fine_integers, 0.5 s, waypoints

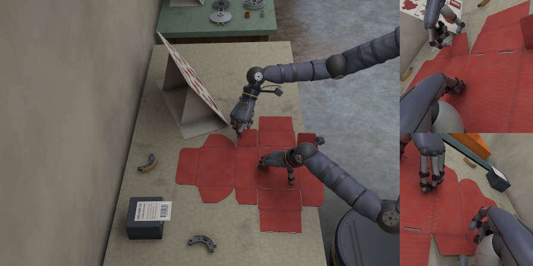R 667 -124 45, 5 9 -99, 44 89 10, 29, tips 15 16 107, 16 78 108, 6 43 74, -10 40 66, -21 39 60. L 546 50 15, 3 -1 -100, -72 70 -3, 96, tips 15 11 123, 21 -106 124, 4 -105 126, -13 -107 122, -28 -104 102. Base. Camera 666 1131 1251, 10 -72 -69, -100 -7 -7
66689,-12372,4529,7031,30278,1506,2937,1543,1618,10680,1613,7763,10772,603,4347,7438,-993,4014,6632,-2134,3897,5976,54629,5014,1538,-12137,28718,-377,9600,1451,1081,12268,2106,-10589,12415,402,-10501,12558,-1254,-10689,12155,-2815,-10437,10222,0,0,0

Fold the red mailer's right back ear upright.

66924,-5481,5521,7054,30337,1546,2708,1823,1802,10602,1601,7783,10739,603,4323,7455,-1001,4048,6636,-2070,3869,5917,54333,5199,160,-12094,29003,65,8638,1448,763,12372,2110,-10566,12423,600,-9951,12756,-1255,-10691,12154,-2815,-10437,10222,1,0,13
